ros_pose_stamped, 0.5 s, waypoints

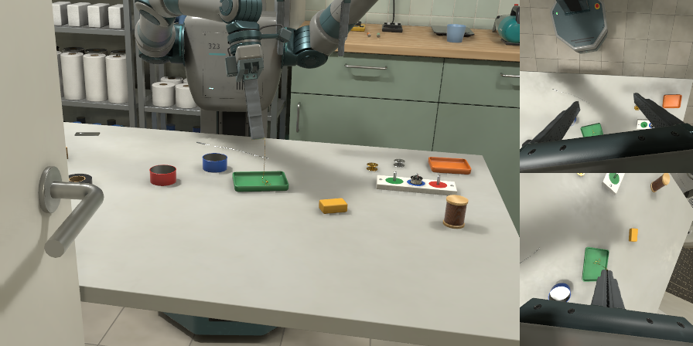R 834 69 109, 38 15 -91, 92 8 39, 2. L 596 191 237, 0 0 -100, 0 100 0, 128. Camera 2024 51 491, -93 2 -37, 1 100 2
right_pose: {position: {x: 0.8338, y: 0.0692, z: 0.1094}, orientation: {x: 0.653, y: 0.728, z: 0.187, w: 0.094}}
right_gripper: {position: 0.0017}
left_pose: {position: {x: 0.5963, y: 0.1912, z: 0.2373}, orientation: {x: 0.000, y: -1.000, z: 0.000, w: 0.001}}
left_gripper: {position: 0.1280}

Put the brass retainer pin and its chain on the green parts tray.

right_pose: {position: {x: 0.8333, y: 0.0542, z: 0.0295}, orientation: {x: 0.663, y: 0.736, z: 0.120, w: 0.066}}
right_gripper: {position: 0.0002}
left_pose: {position: {x: 0.5962, y: 0.1910, z: 0.2374}, orientation: {x: 0.000, y: -1.000, z: 0.000, w: 0.001}}
